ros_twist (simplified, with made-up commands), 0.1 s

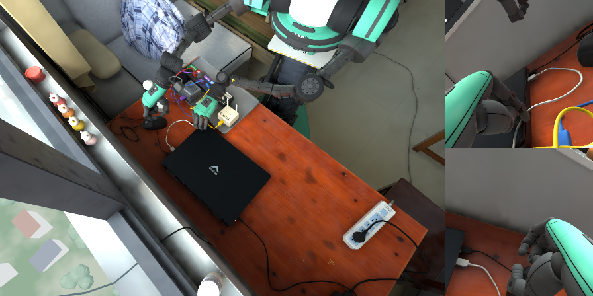R 654 -323 137, 19 13 -97, 87 -48 10, 5, tips 18 33 107, 18 61 108, 6 44 74, -10 40 66, -22 39 59. L 566 -220 39, 45 -4 -89, -89 8 -45, 0, tips 14 -64 113, 21 -41 122, 4 -47 124, -13 -47 121, -28 -49 109. Base. Camera 910 150 878, -33 -24 -91, -52 85 -3

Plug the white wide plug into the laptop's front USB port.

right_twist: {linear: {x: 0.000, y: 0.000, z: 0.000}, angular: {x: 0.00, y: 0.00, z: 0.00}}
right_gripper: {position: 0.005}
right_thumb: {thumb_x: 0.000, thumb_y: 0.000, thumb_z: 0.000}
right_index: {index_x: 0.000, index_y: 0.000, index_z: 0.000}
right_middle: {middle_x: 0.000, middle_y: 0.000, middle_z: 0.000}
right_ring: {ring_x: 0.000, ring_y: 0.000, ring_z: 0.000}
right_little: {little_x: 0.000, little_y: 0.000, little_z: 0.000}
left_twist: {linear: {x: -0.004, y: -0.018, z: 0.005}, angular: {x: 0.00, y: 0.00, z: 0.00}}
left_gripper: {position: 0.000}
left_thumb: {thumb_x: 0.000, thumb_y: 0.000, thumb_z: 0.000}
left_index: {index_x: 0.000, index_y: 0.000, index_z: 0.000}
left_middle: {middle_x: 0.000, middle_y: 0.000, middle_z: 0.000}
left_ring: {ring_x: 0.000, ring_y: 0.000, ring_z: 0.000}
left_little: {little_x: 0.000, little_y: 0.000, little_z: 0.000}
cmd_vel: {linear: {x: 0.000, y: 0.000}, angular: {z: 0.00}}
